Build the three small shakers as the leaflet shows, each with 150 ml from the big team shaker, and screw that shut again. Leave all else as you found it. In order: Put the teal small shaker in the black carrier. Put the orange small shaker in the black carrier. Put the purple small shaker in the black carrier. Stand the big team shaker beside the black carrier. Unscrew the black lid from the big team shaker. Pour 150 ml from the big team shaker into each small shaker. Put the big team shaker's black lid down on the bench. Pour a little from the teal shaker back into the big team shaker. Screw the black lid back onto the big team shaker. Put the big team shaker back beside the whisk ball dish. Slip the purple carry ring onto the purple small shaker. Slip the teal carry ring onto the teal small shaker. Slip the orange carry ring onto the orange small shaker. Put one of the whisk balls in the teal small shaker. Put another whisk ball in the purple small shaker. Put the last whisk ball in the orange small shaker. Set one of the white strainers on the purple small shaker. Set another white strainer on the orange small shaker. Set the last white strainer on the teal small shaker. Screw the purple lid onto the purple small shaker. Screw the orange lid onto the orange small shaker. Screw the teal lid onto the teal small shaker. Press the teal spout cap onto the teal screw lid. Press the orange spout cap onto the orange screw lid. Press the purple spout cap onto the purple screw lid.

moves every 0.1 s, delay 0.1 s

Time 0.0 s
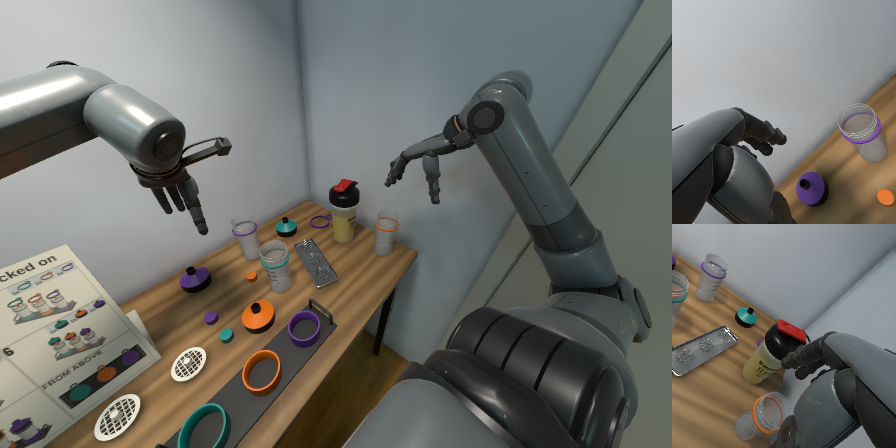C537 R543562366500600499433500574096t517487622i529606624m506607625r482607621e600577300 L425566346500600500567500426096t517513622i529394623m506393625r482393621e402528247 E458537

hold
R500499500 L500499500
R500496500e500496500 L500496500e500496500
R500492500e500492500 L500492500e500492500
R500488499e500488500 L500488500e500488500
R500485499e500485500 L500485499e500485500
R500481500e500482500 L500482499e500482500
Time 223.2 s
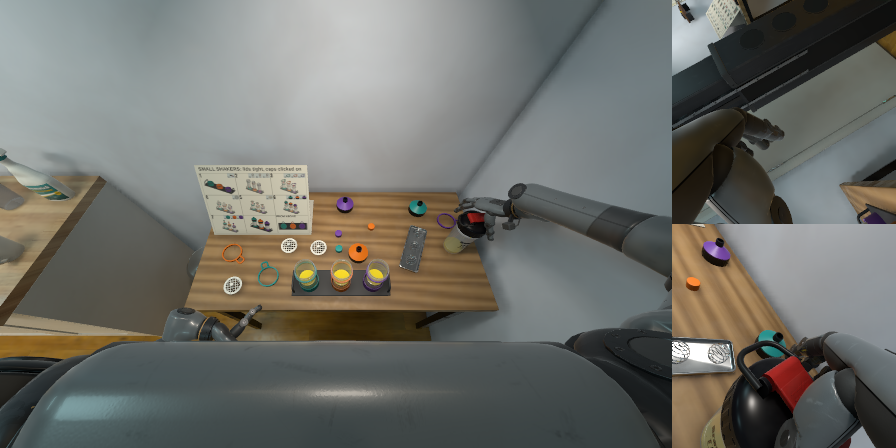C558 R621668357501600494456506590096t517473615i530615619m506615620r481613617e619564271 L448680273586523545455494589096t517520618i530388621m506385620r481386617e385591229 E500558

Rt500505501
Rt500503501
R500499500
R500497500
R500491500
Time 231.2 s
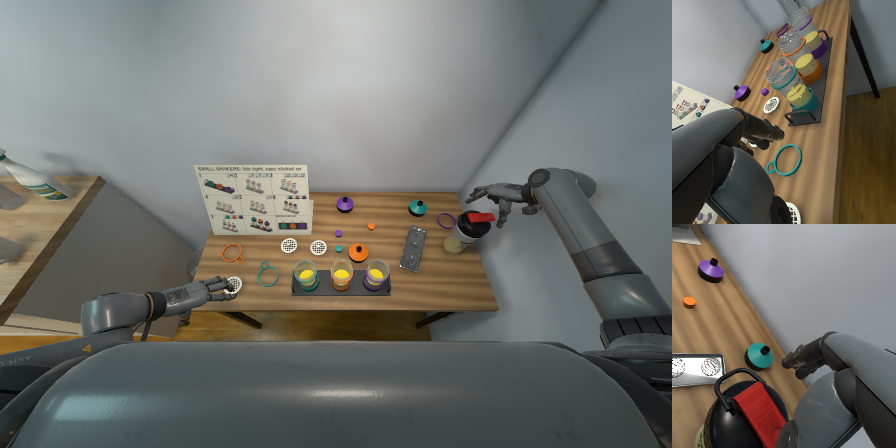C558 R621649357501600493456507590096t517487622i529606623m506607624r487540567e613590253 L410665286500600501422500437096t517520618i530388621m506385620r481386617e372542229 E500558

hold
L500500500500500501500
hold
hold
hold
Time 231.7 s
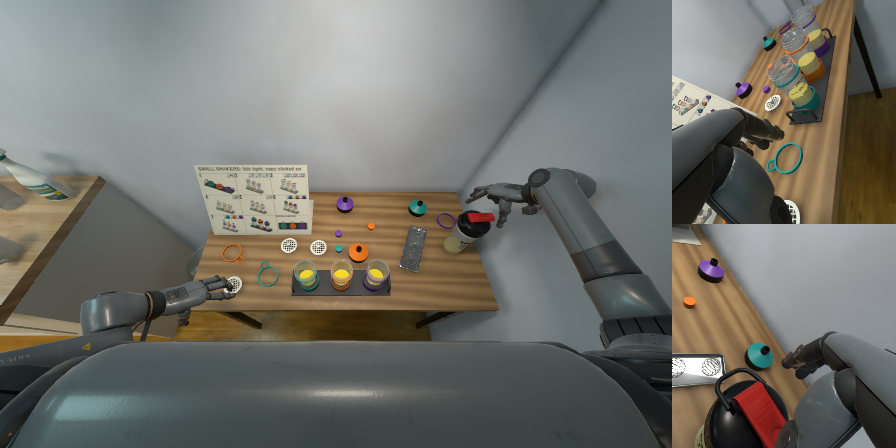C558 R621649357501600493456507590096t517487622i529606623m506607624r487540567e613590254 L409665286500600500423500436096t517520618i530388621m506385620r481386617e372542229 E500558

B502500500
B511500500
B526500500
B540500502
B546500503
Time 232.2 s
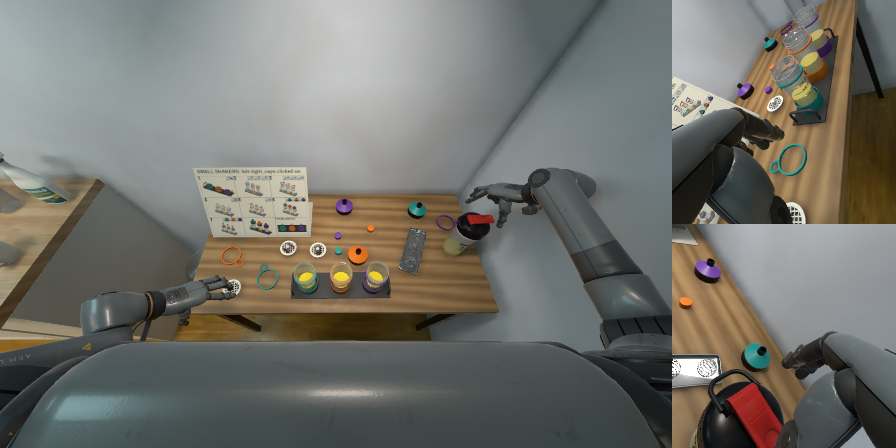C557 R621649358501600494456506590096t517487621i529606623m506607624r487540567e613590257 L410665287500600501423501436096t517520618i530388621m506385620r481386617e372543232 E500558

B543500503
B533500502
B517500502
hold
hold
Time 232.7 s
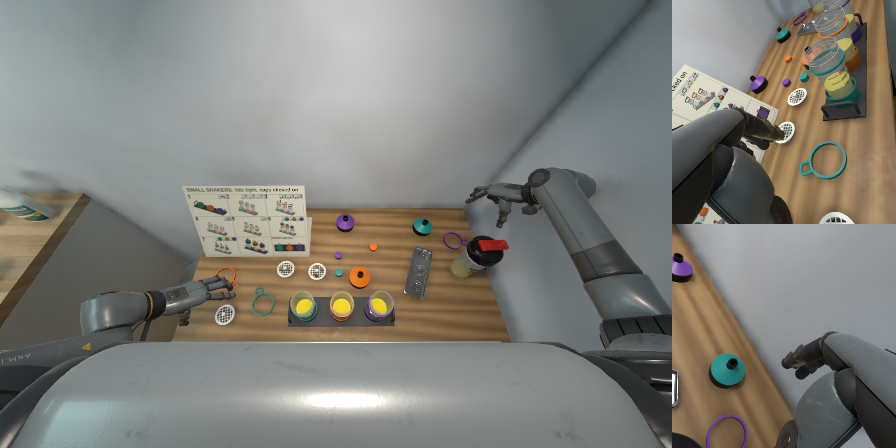C558 R621651355501600492456508589096t517487622i529606623m506607624r487540567e613590249 L410666284500600499423499436096t517520618i530388621m506385620r481386617e372542225 E500558

hold
hold
hold
hold
hold
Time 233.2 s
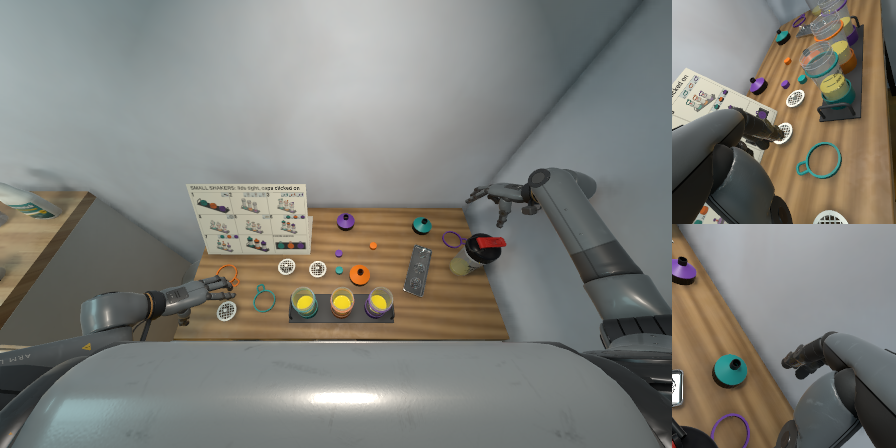C558 R621649357501600493456506590096t517487621i529606623m506607624r487540567e613590254 L410665286500600501423500436096t517520618i530388621m506385620r481386617e372542229 E500558

hold
hold
hold
R500501502500505500500
R500502503500510500500
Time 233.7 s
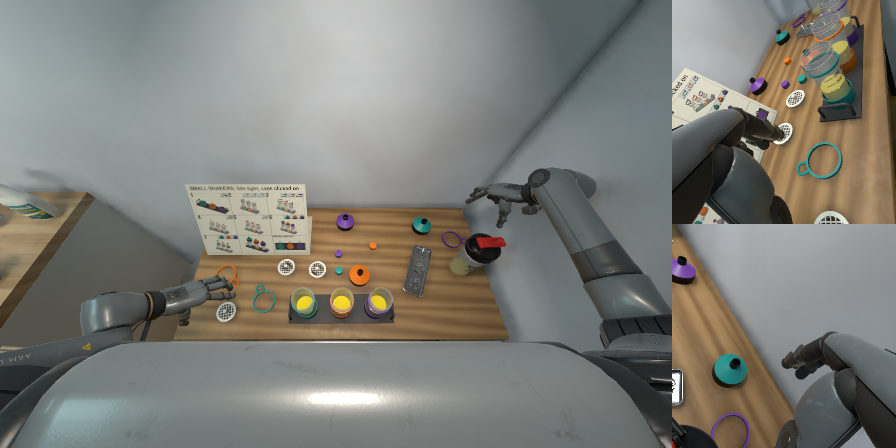C557 R621649357501600494456506590096t517487621i529606623m506607624r487540567e613590255 L410665286500600501423500436096t517520618i530388621m506385620r481386617e372542230 E500558

R500501502501514500500
R501499501501516500500
R501499500501517500500
R501499502501518500500
R501501503501518500500
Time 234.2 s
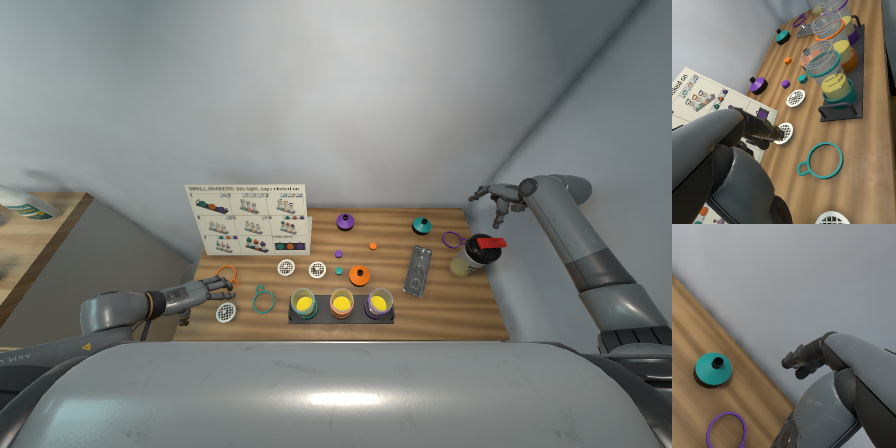C558 R621649358499600494481506598096t517487622i529606623m506607624r487540567e612593250 L410665286500600500423500436096t517520618i530388621m506385620r481386617e372542229 E500558

R501501503501517499500
R501501503501517499500
R501501502501518500500
R501501501500518500500
R501502501500518499500
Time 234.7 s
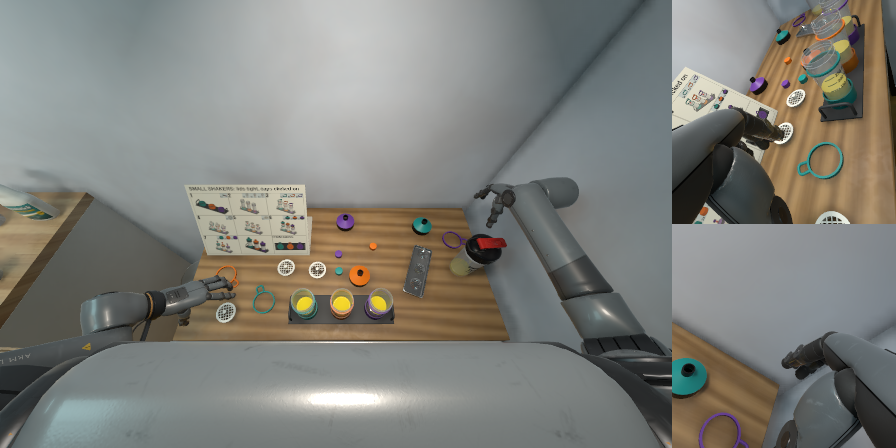C558 R622650359498600496515504599096t517487622i529606623m506607624r487540567e608598248 L410665286500600500423500436096t517520618i530388621m506385620r481386617e372542229 E500558

R501504502501517499500
R501506503501517499500
R501510503500517499500
R500514502500517499500
R501518502500518499500
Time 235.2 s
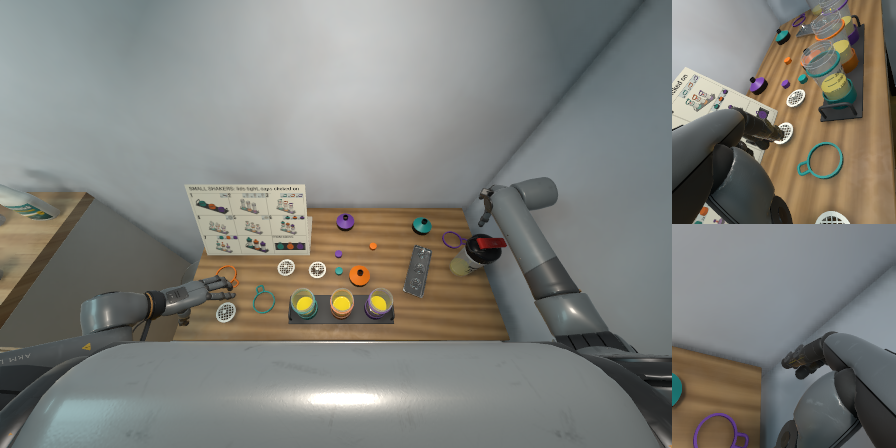C558 R623652360498600498547503588096t517487622i529606623m506607624r487540567e601604250 L410665286500600500423500436096t517520618i530388621m506385620r481386617e372542229 E500558

R501520502501518499500
R500521502501517499500
R500522502500517499500
R501521502500517499500
R501521502500517499500
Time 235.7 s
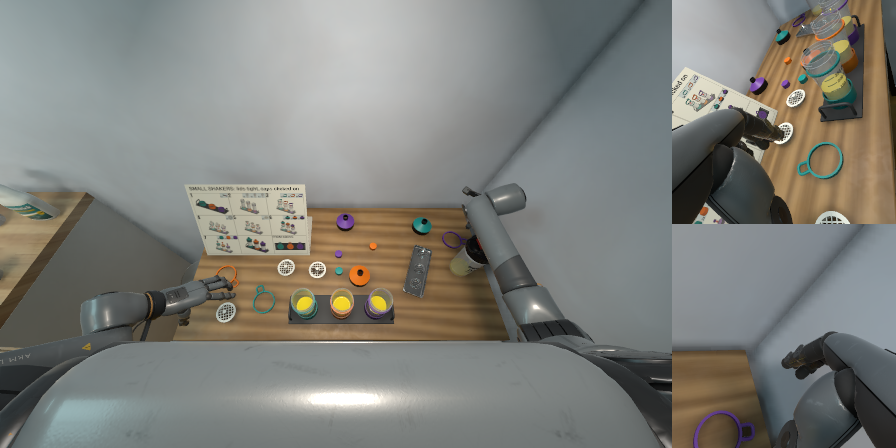C558 R623663362498600499574502568096t517487621i529606623m506607624r487540567e592609256 L410665286500600500423500436096t517520618i530388621m506385620r481386617e372542229 E500558

R500522502500518499500
R500521502500517499500
R500517502500514499500
R500511501500510499500
R500505500
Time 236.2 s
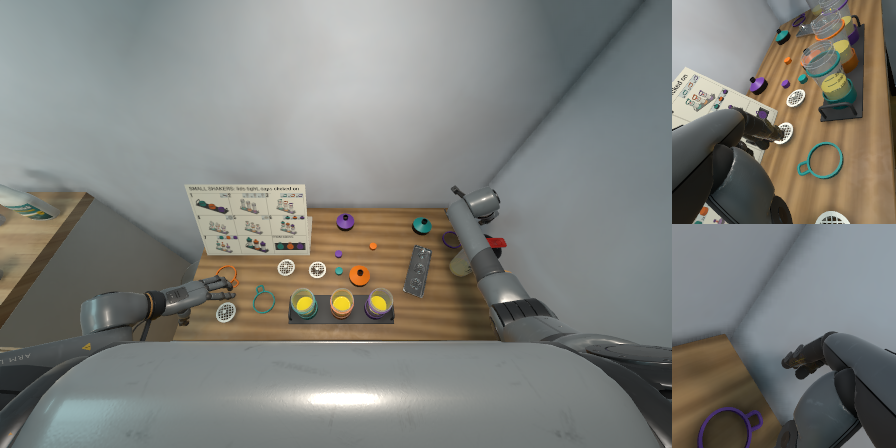C558 R624674363499600499591501541096t517487621i529606623m506607624r487540567e584610265 L410665286500600500423500436096t517520618i530388621m506385620r481386617e372542229 E500558

R500502500
hold
hold
hold
hold
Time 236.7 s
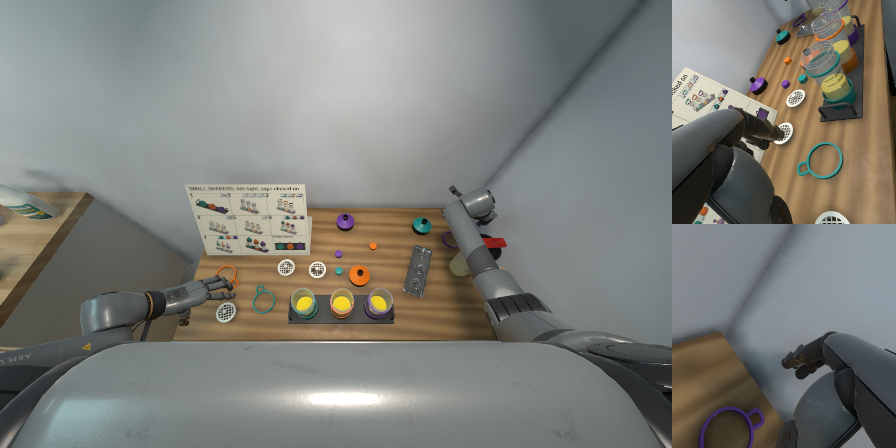C558 R624676363499600500593501538096t517487621i529606623m506607624r487540567e583610266 L410665286500600500423500436096t517520618i530388621m506385620r481386617e372542229 E500558

hold
hold
hold
hold
hold
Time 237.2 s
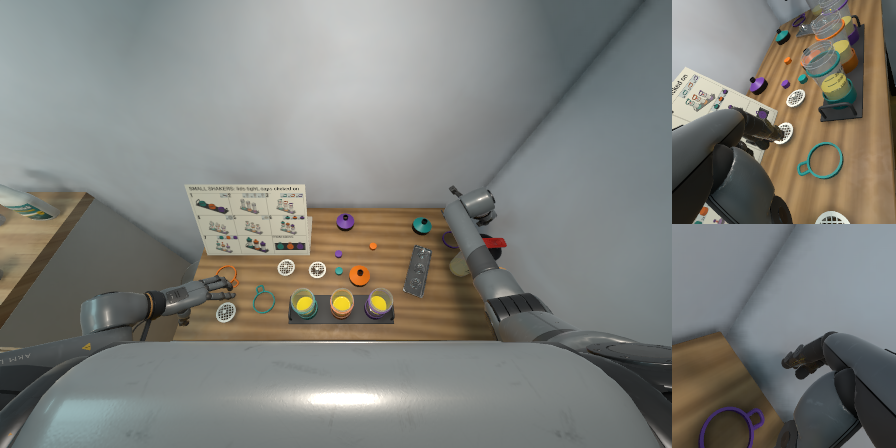C558 R624676363499600500593501538096t517487621i529606623m506607624r487540567e583610266 L410665286500600500423500436096t517520618i530388621m506385620r481386617e372542229 E500558

hold
hold
hold
hold
hold
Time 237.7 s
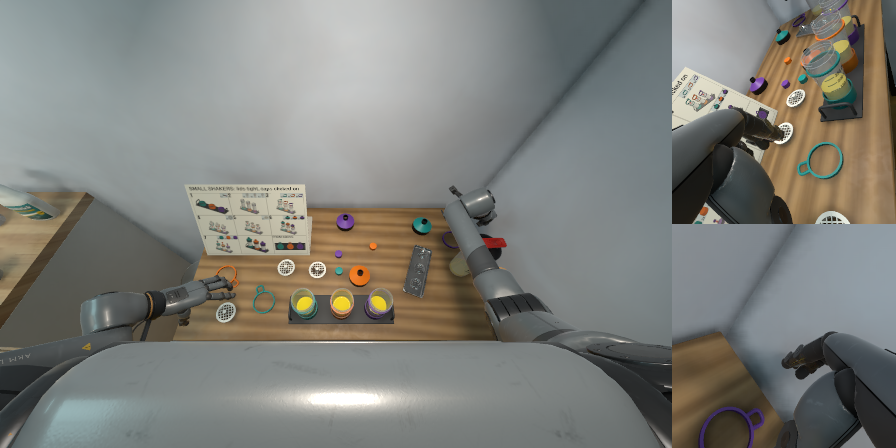C558 R624676363499600500593501538096t517487621i529606623m506607624r487540567e583610266 L410665286500600500423500436096t517520618i530388621m506385620r481386617e372542229 E500558

hold
hold
hold
hold
hold
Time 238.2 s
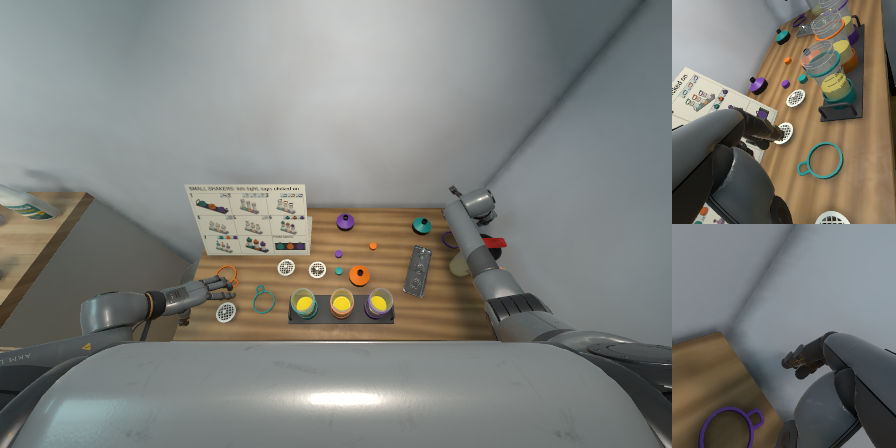C558 R624676363499600500593501538096t517487621i529606623m506607624r487540567e583610266 L410665286500600500423500436096t517520618i530388621m506385620r481386617e372542229 E500558

hold
hold
hold
hold
hold
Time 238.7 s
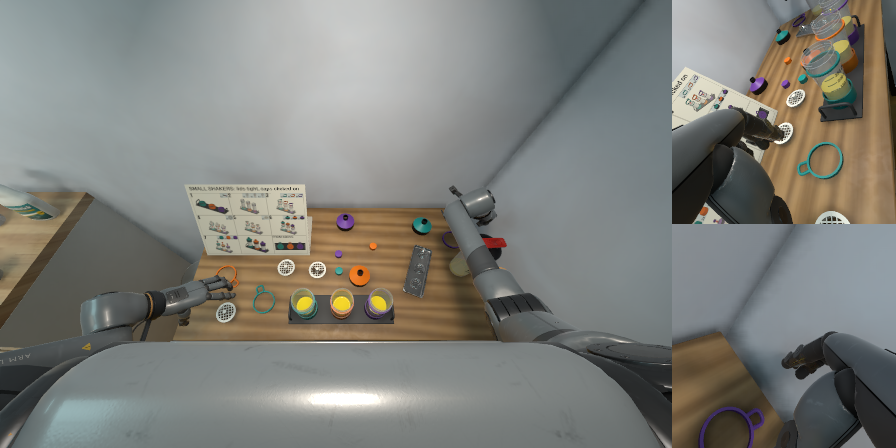C558 R624676363499600500593501538096t517487621i529606623m506607624r487540567e583610266 L410665286500600500423500436096t517520618i530388621m506385620r481386617e372542229 E500558

hold
hold
hold
hold
hold
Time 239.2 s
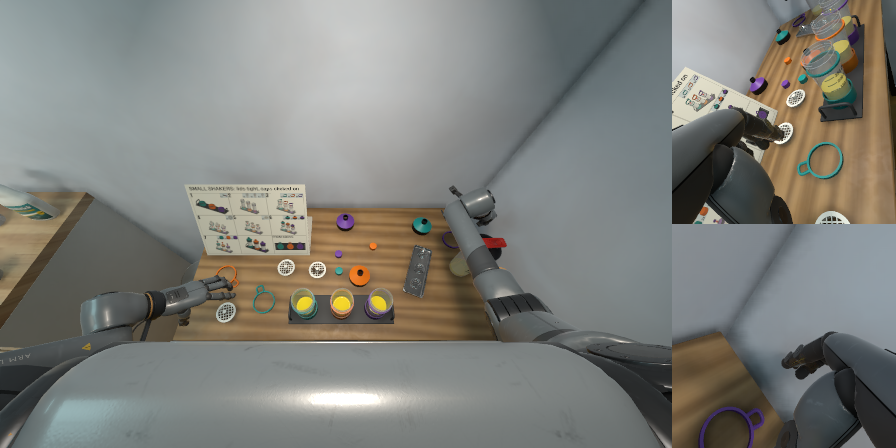C558 R624676363499600500593501538096t517487621i529606623m506607624r487540567e583610266 L410665286500600500423500436096t517520618i530388621m506385620r481386617e372542229 E500558

hold
R500501500 L500501500
R500506500e502506499 L500506500e500506500
R500514500e502514499 L500514500e500514500
R500521500e501520500 L500521500e500521500
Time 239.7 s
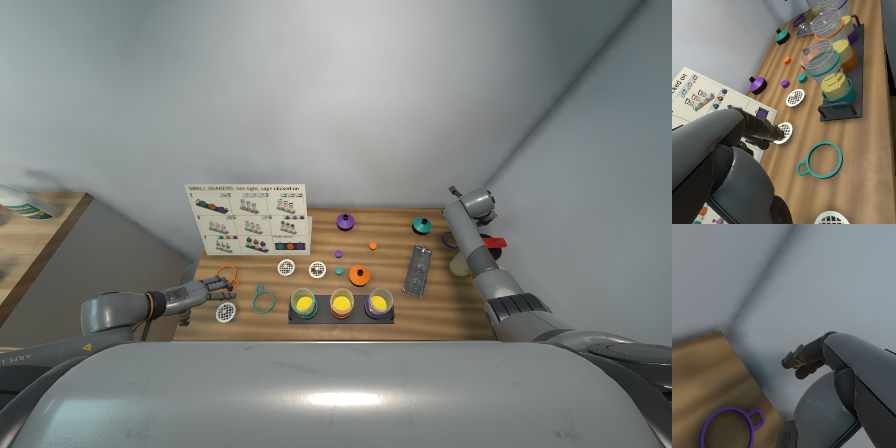C558 R624676363499600500593501538096t517487621i529606623m506607624r487540567e583610266 L410665286500600500423500436096t517520618i530388621m506385620r481386617e372543229 E500558

R500526500e499521501 L500526501e500526500
R500525500e499521501 L500525501e500525500
R500521500e500521500 L500522500e500522500
R500520500e500521500 L500521499e500521500
R500520499e500521499 L500520499e500520500
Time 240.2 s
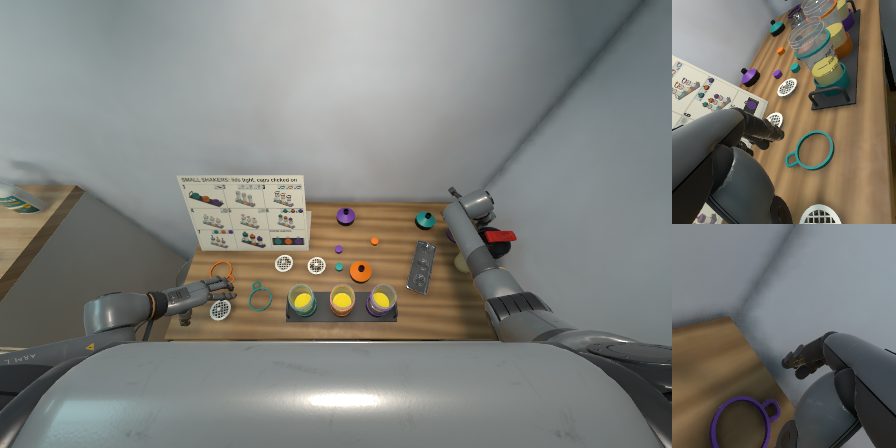C558 R624677363499600500593501538096t517487621i529606623m506607624r487540567e583610266 L410667286500600500423500436096t517520618i530388621m506385620r481386617e372544229 E500558

R500519500e500521499 L500519500e500519500
R500515500e501521498 L500515500e500515500
R500507500e501513498 L500507500
hold
hold
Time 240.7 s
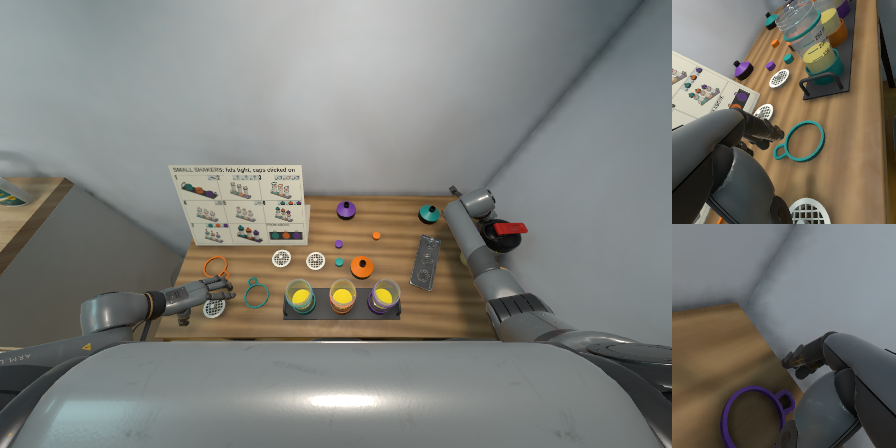C558 R624676363499600499593501538096t517487621i529606623m506607624r487540567e584610266 L410665286500600500423500436096t517520618i530388621m506385620r481386617e372542229 E500558

hold
hold
hold
hold
hold
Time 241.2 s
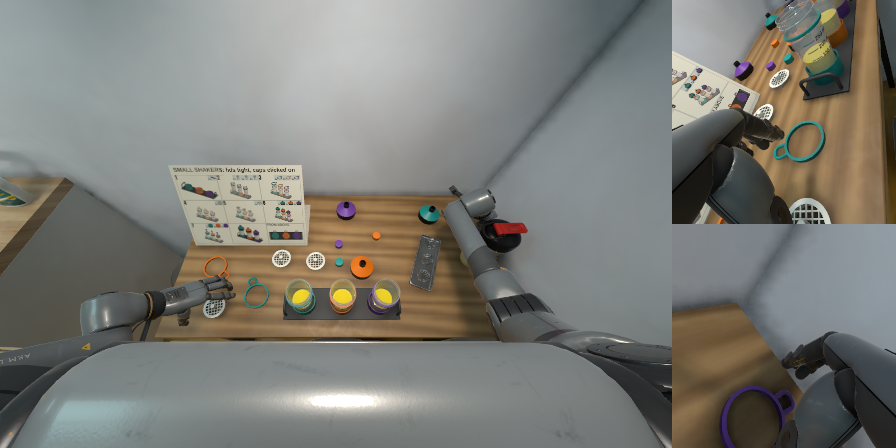C558 R624676363499600500593501538096t517487621i529606623m506607624r487540567e584610266 L410665286500600500423500436096t517520618i530388621m506385620r481386617e372542229 E500558

hold
hold
hold
hold
R501507503501498499500
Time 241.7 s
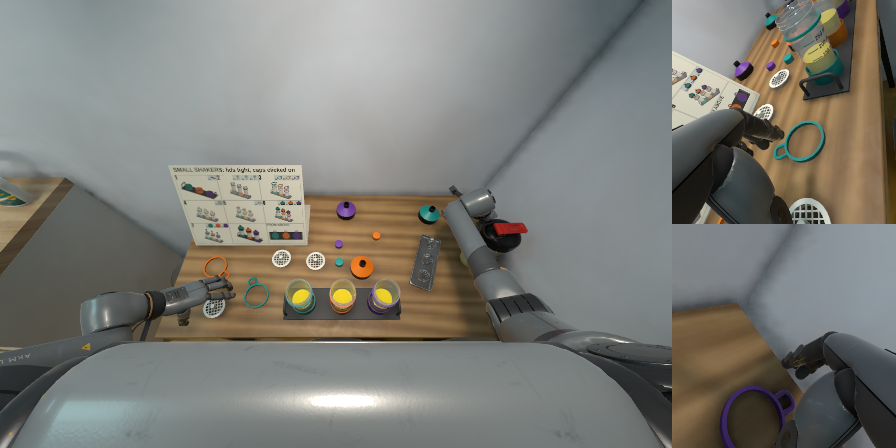C558 R624676363499600500593501538096t517487621i529606623m506607624r487540567e584610266 L409665286500600500423500436096t517520618i530388621m506385620r481386617e372542229 E500558

R501514506501497499500
R501518504500497499500
R501518502
R500515501
R500511500
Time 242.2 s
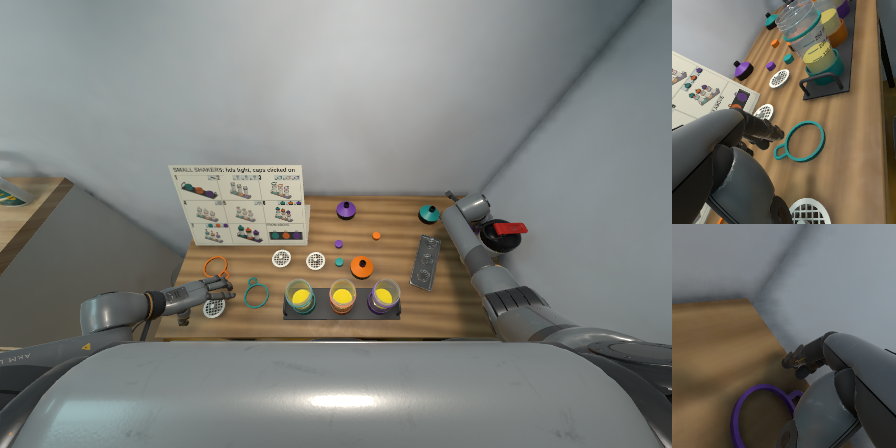C558 R624683365501600500591499541096t517487621i529606623m506607624r487540567e582609269 L409665286500600500423500436096t517520618i530388621m506385620r481386617e372542229 E500558

R500506499
hold
hold
hold
hold
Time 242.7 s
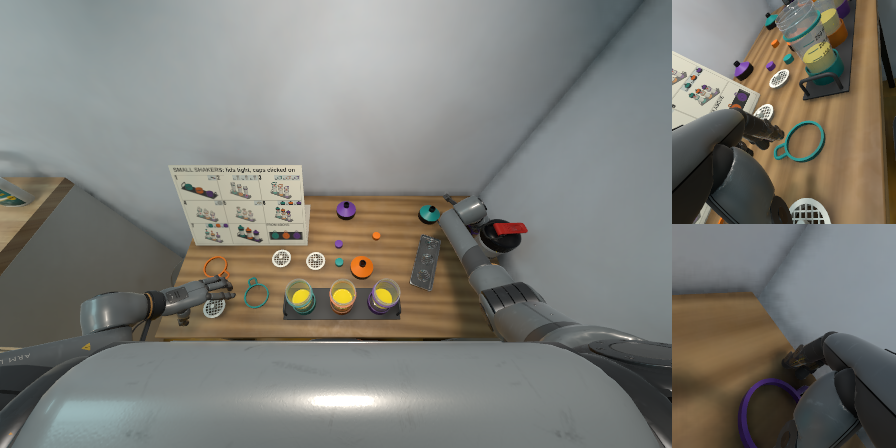C558 R624686365501600500591499541096t517487621i529606623m506607624r487540567e581609271 L410665286500600500423500436096t517520618i530388621m506385620r481386617e372542229 E500558

hold
R500502500
R500504501
R500504501
R500500499
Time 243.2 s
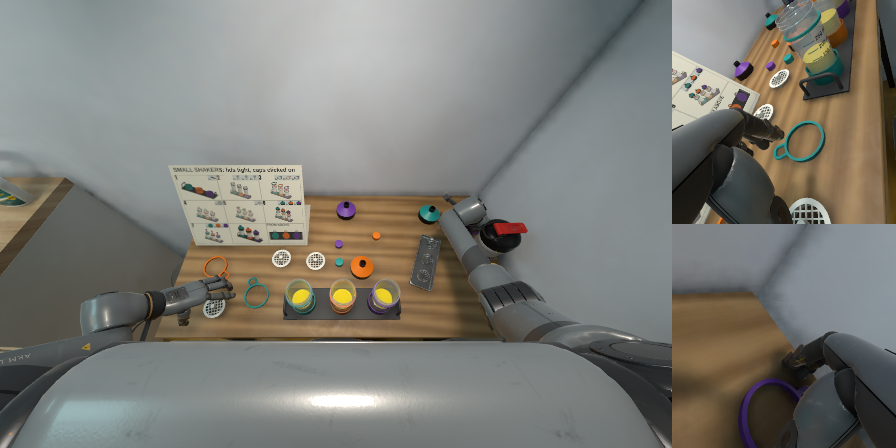C558 R624686365501600500591499541096t517487621i529606623m506607624r487540567e581608272 L410665286500600500423500436096t517520618i530388621m506385620r481386617e372542229 E500558

hold
R501500500
hold
hold
hold
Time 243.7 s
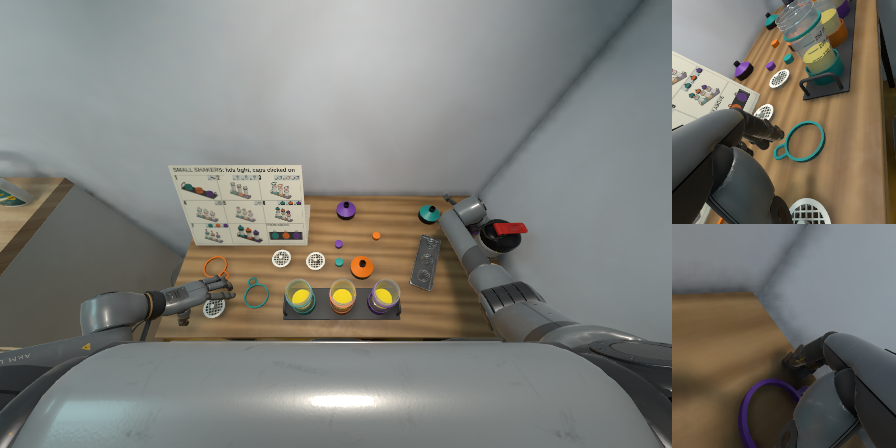C558 R624686365501600500591499541096t517487621i529606623m506607624r487540567e581609271 L409665286500600500423500436096t517520618i530388621m506385620r481386617e372542229 E500558

Rt499505501i500499500m500498500
Rt499514502i499494501m500493500
Rt500518502i499489501m500488500
Rt500515501i499485501m500487500
Rt500506500i499487500m500487500
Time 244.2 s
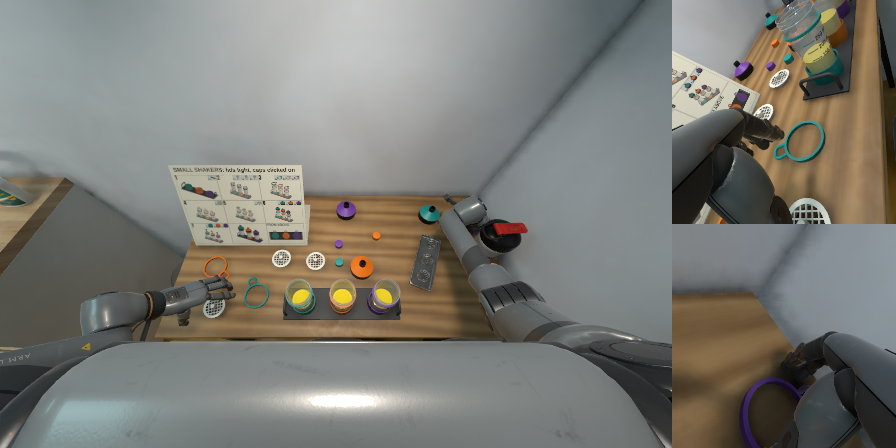C558 R624686365501600500591499541085t517499623i528600624m506601624r487540567e581609271 L409665286500600500423500436096t517520618i530388621m506385620r481386617e372542229 E500558

Rt500505500i500499500m500499500
Rt500510500i500500501m500499500r500500498
Rt501516500i500498501m500498500r500500497
R500501500t501515500i500495500m500495500r500500497
Ri500493500m500493500r500500497
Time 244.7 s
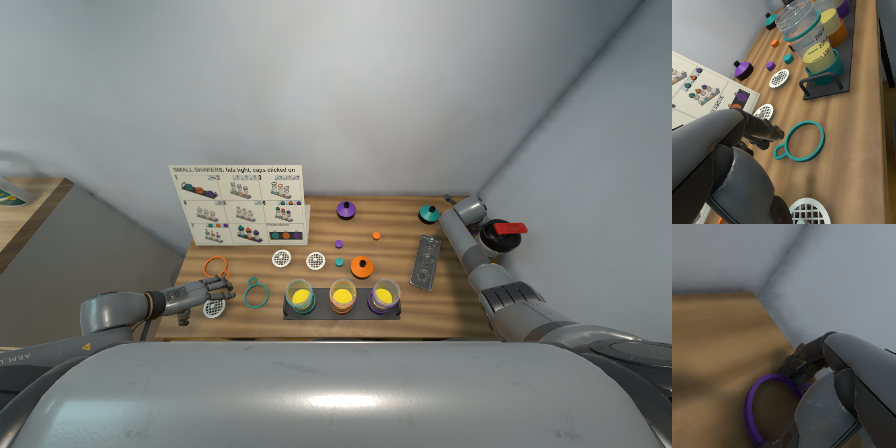C558 R624686365501600500591499541073t516505623i528594625m506595624r487540565e581609271 L410665286500600500423500436096t517520618i530388621m506385620r481386617e372542229 E500558

Rr500500497
Rr500500497
Rr500500497
hold
R500498500r500501497 L500497500
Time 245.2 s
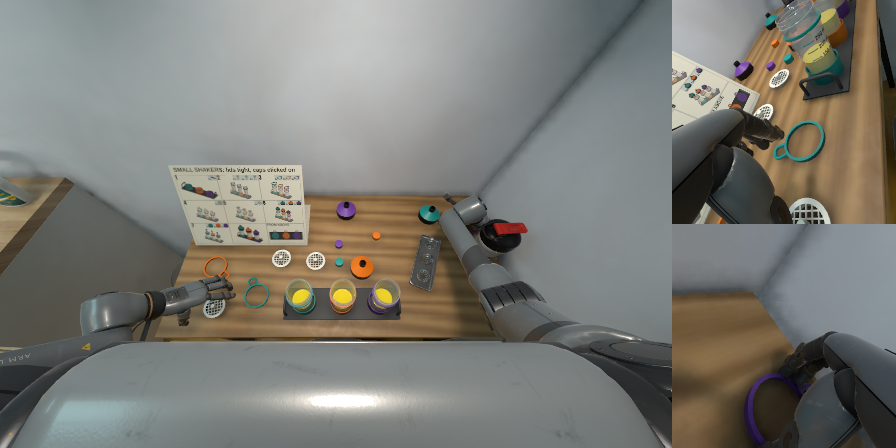C558 R624686365501600500591499541072t516505623i528593625m506595624r487540561e581609271 L410665286500600500423500436096t517520618i530388621m506385620r481386617e372542229 E500558

R500491500e500491499 L500490500e500490500
R501482501e500482500 L501482500e500482500
R500475501r500501498e501479499 L501476499e500476500
R500475499e501481497 L500475499e500475500
R500479500e500480499 L500479500e500479500
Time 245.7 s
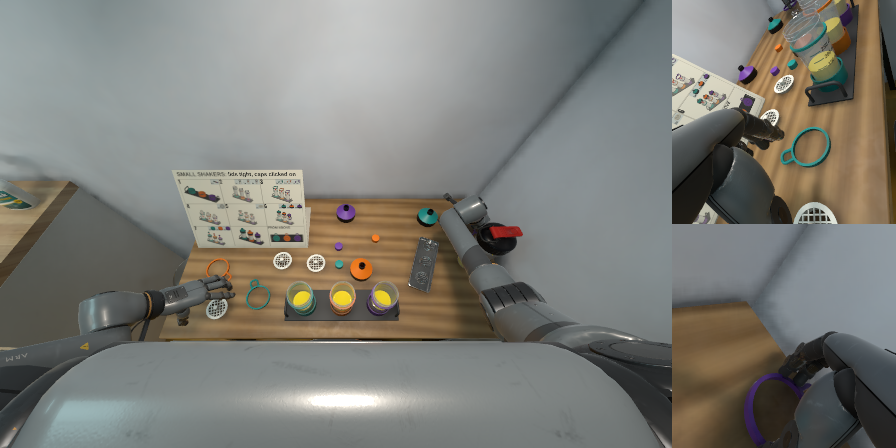C558 R624684365501600500591499541072t516505623i528593625m506595624r487542557e582608270 L410664286500600500423500436096t517520618i530388621m506385620r481386617e372539229 E500558

R500481500e500480501 L500481500e500481500
R500480501e500480500 L499480501e500480500
R500481500e500480500 L499481500e500481500
R500483500e499480501 L500484500e500484500
R500489500e498481503 L501489499e499489500
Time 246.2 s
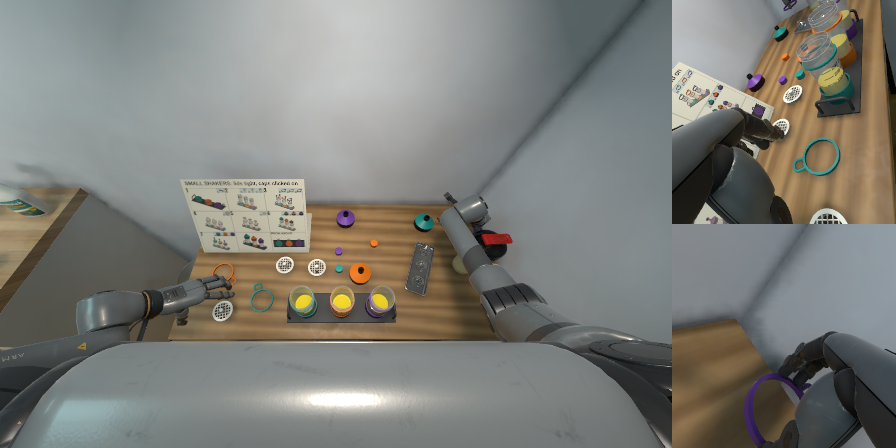C558 R624684365501600500591499541072t516505623i528593625m506595624r487542556e582609270 L409663286500600500423500436096t517520618i530388621m506385620r481386617e372540229 E500558

R500496500e498490502 Le500496499
hold
hold
hold
L500499500
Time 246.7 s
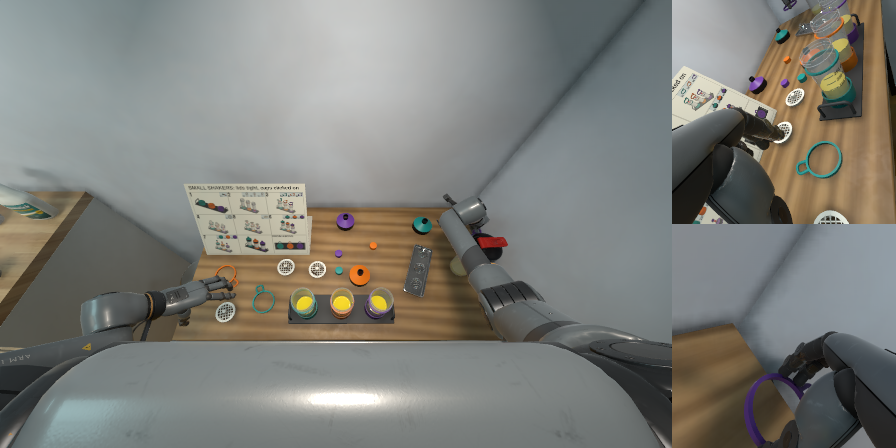C558 R624686365501600500591499541072t516505623i528593625m506595624r487542556e581609271 L410665286500600500423500436096t517520618i530388621m506385620r481386617e372542229 E500558

R496498498500498500500
R486493495500494500500
R475489491500489500500
R466486488500485500500
R462485486500483501500
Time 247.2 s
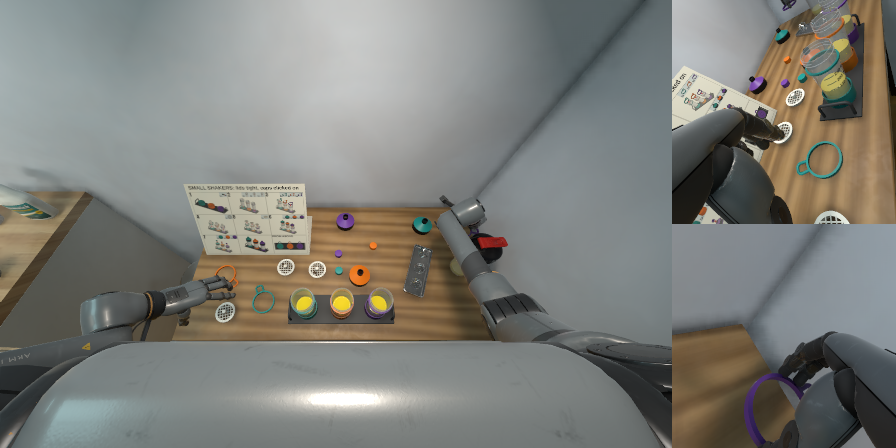C558 R618684363501600500587499549072t516505623i528593625m506595624r487542556e582611264 L410665286500600500423500436096t517520618i530388621m506385620r481386617e372542229 E500558

R461486485500483501500
R462487484500482500500e506503468
R463487483500482501500e508501470
R464488482499482501500e507500472
R464489481499482501500e507499474
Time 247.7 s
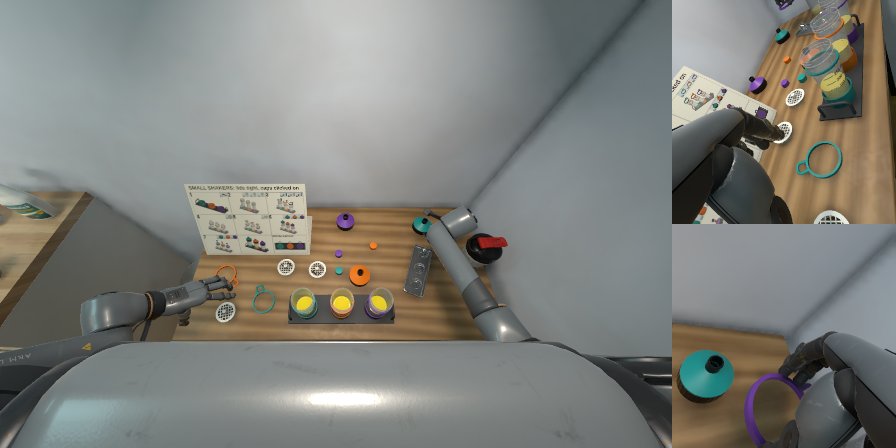C558 R598676354501600501566499575072t516505623i528593625m506595624r487542556e584615245 L410665286500600500423500436096t517520618i530388621m506385620r481386617e372542229 E500558

R465489480500482501500e508497475
R466489480500483500500t502514500r500501500e508495476
R467490479500483500500
R468492477499482501500
R468493476499482501500
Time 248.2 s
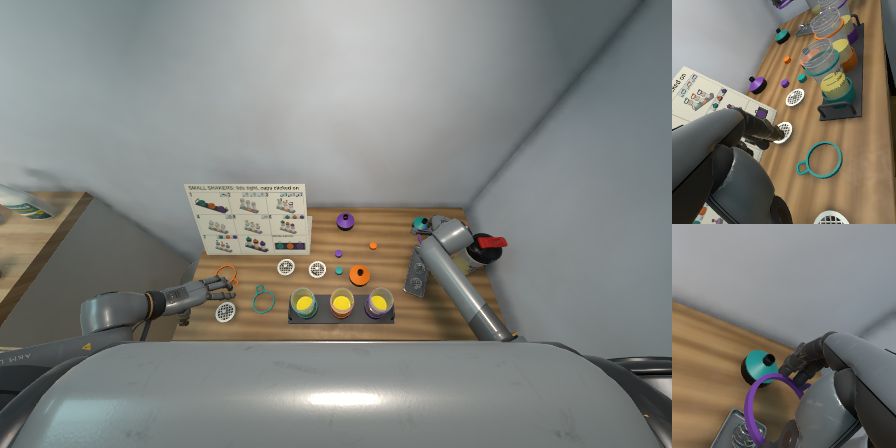C558 R578670343501600501538499592072t517505623i528593625m506595624r486543556e588613232 L410665286500600500423500436096t517520618i530388621m506385620r481386617e372542229 E500558

R470492475500483501500
R471493474500483501500
R471494473499482500500
R472494472499482500500
R473495471500482501500
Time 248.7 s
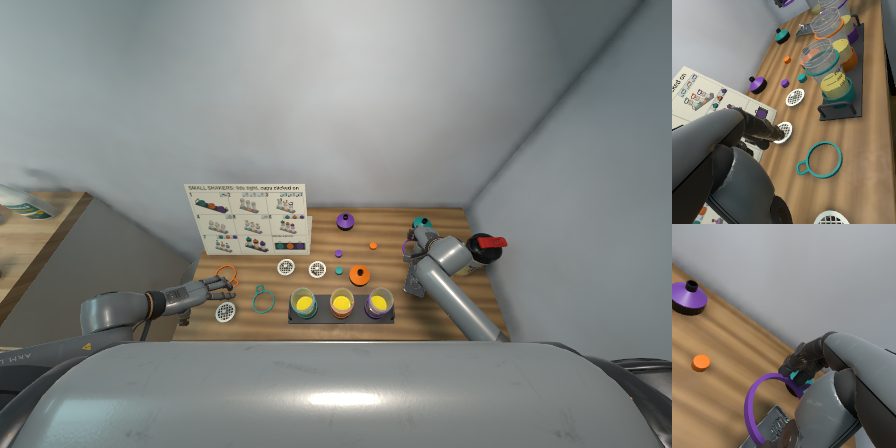C558 R561666329500600501505499600072t517506623i528593625m506595624r486543556e594608221 L410665286500600500423500436096t517520618i530388621m506385620r481386617e372542229 E500558

R474496470500483501500e516484488
R475496469499483500500e516484490
R476496468499482500500e515484490
R476496467500482500500e514483491
R476496466500483501500
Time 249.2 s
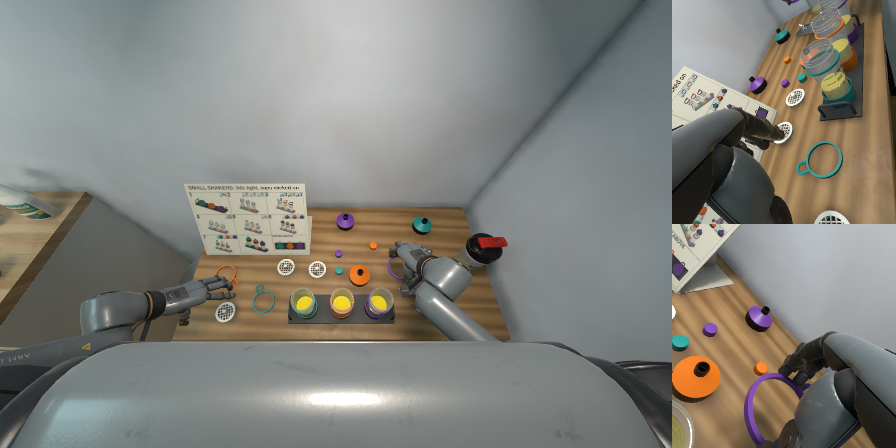C558 R547663312500600500472500596072t517506623i528593625m506595624r486543556e601599214 L410665286500600500423500436096t517520618i530388621m506385620r481386617e372542229 E500558

R477496465499483501500
R480498467499484500500
R485502474499487500500
R490505482500491501500
R496503492
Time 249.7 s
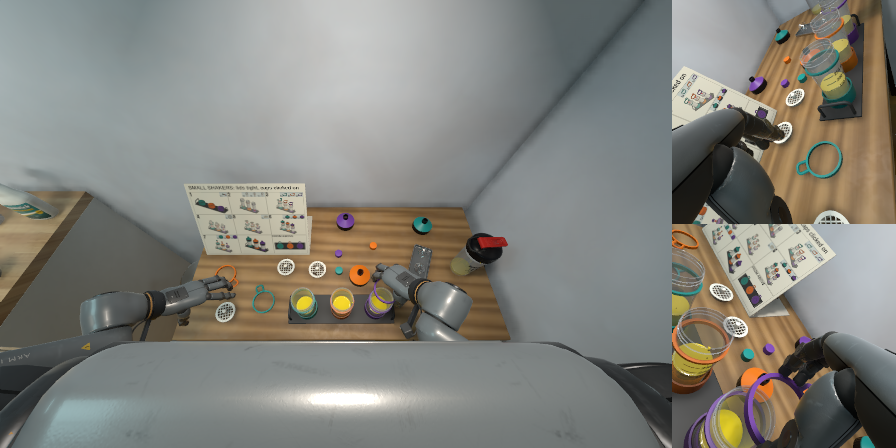C558 R536662294500600500445500583072t517506623i528593625m506595624r486543556e607591210 L410665286500600500423500436096t517520618i530388621m506385620r481386617e372542229 E500558

Rt500513500
R501500501499500500500
hold
R500500500
R499501499
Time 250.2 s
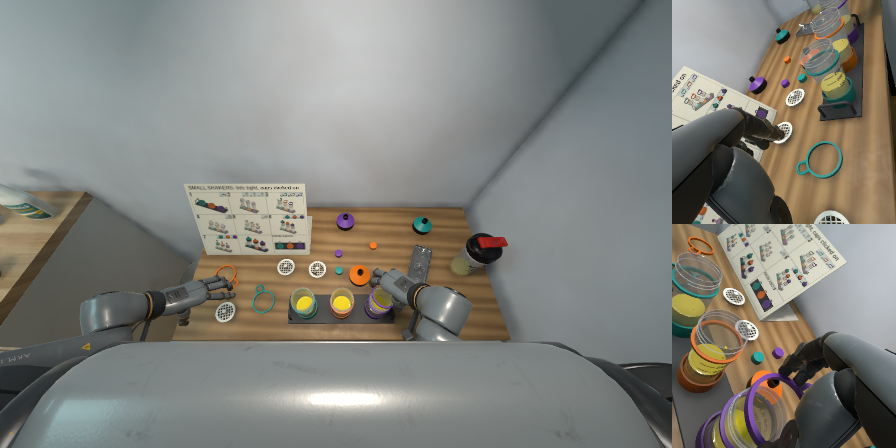C558 R535663292499600500442500581072t517505623i528593625m506595624r486543556e608590210 L410665286500600500423500436096t517520618i530388621m506385620r481386617e372542229 E500558

R496504496502500499500
R495507495503500498500
R496509496
R498508498
R500505500
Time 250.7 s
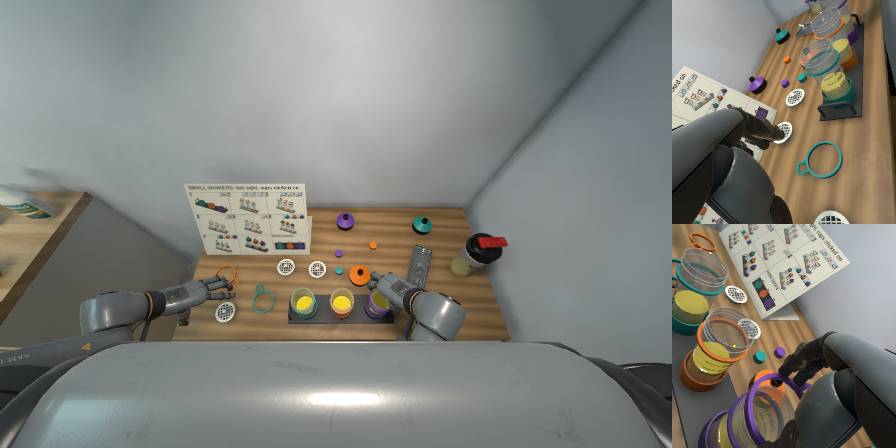C558 R533665291501600502442499581072t517505623i528593625m506595624r486543556e605593207 L410665286500600500423500436096t517520618i530388621m506385620r481386617e372542229 E500558

hold
hold
hold
R500501500
R500503500
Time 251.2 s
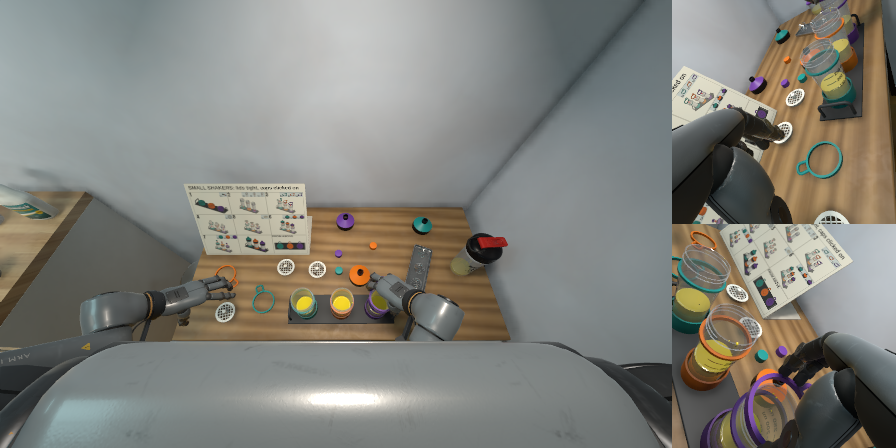C558 R533667290501600502442499581072t517505623i528593625m506595624r486543556e604593207 L410665286500600500423500436096t517520618i530388621m506385620r481386617e372542229 E500558

R500505500
R500506500 L500500500
R500505500
R500505500
R500506500
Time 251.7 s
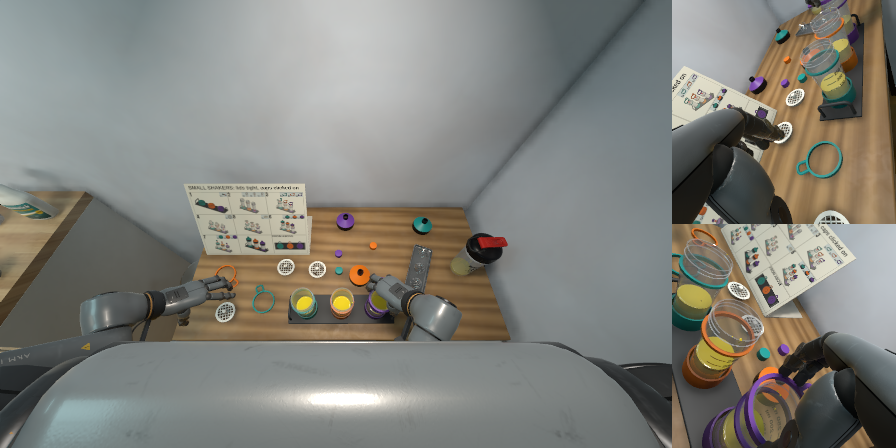C558 R533669290501600502442499581072t517505623i528593625m506595624r486543556e604594207 L409665286500600500423500436096t517520618i530388621m506385620r481386617e372542229 E500558

R500506500
R500505500
R500505500
R500506499
R500506499
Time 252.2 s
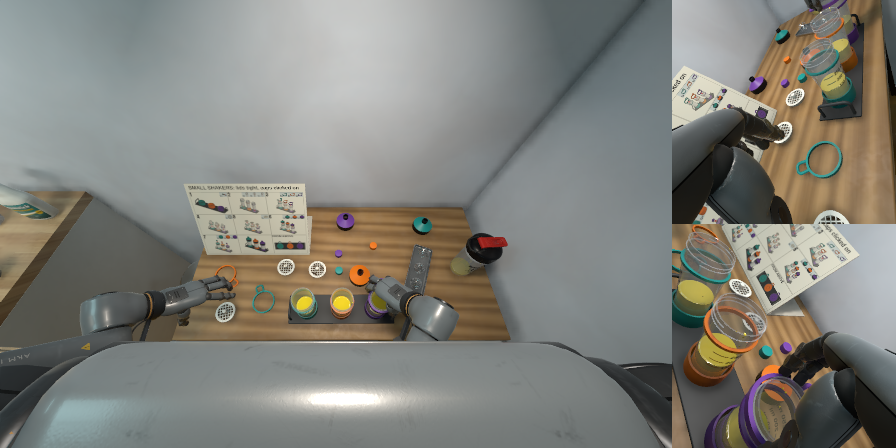C558 R533672291501600502442499581072t517505623i528593625m506595624r486543556e602595207 L409665286500600500423500436096t517520618i530388621m506385620r481386617e372542229 E500558

R500505500
R500504500
R500504500
R500503500
R500502500
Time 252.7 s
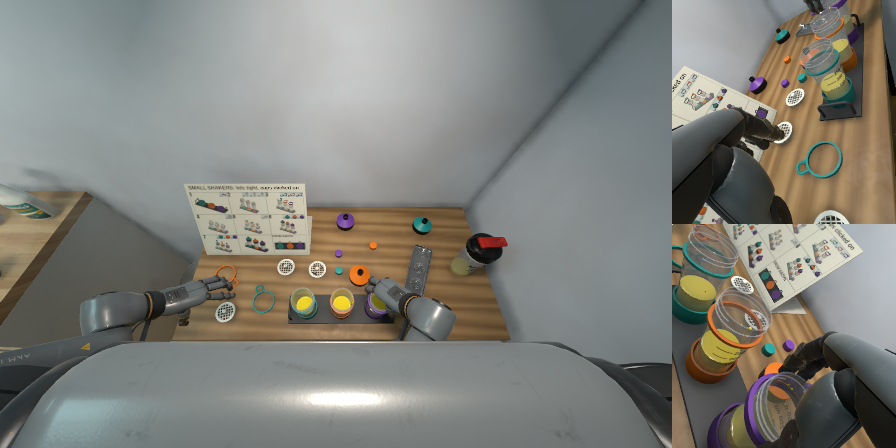C558 R533675290501600502442499581072t517505623i528593625m506595624r486543556e601596207 L410665286500600500423500436096t517520618i530388621m506385620r481386617e372542229 E500558

hold
hold
Rt501511500i500495501m500494500
Rt500505500i500498500m500498500
Rt500499500i500501500m500501500
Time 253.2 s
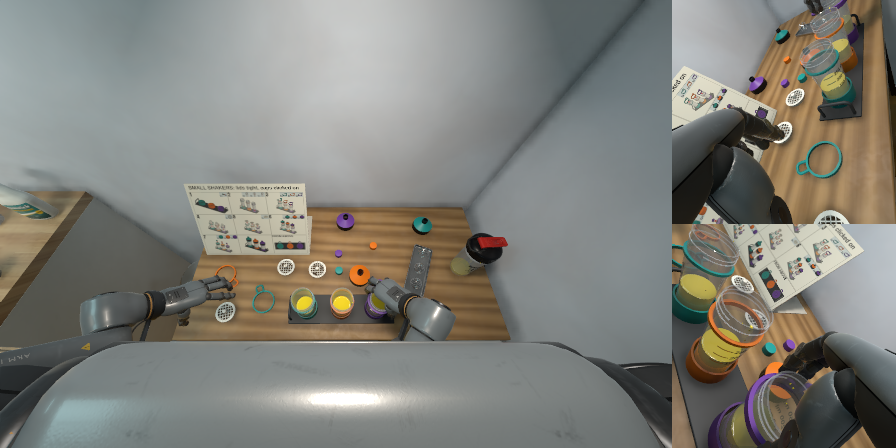C558 R533675291501600502442499581072t517505623i528593625m506595624r486543556e601596207 L410665286500600500423500436096t517520618i530388621m506385620r481386617e372542229 E500558

Rt500499500m500501500
Rt500498500i500502500m500502500
Rt500498500i500502500m500502500
Rt500495500i500504500m500504500
Rt500488500i501508500m500509500r500499505
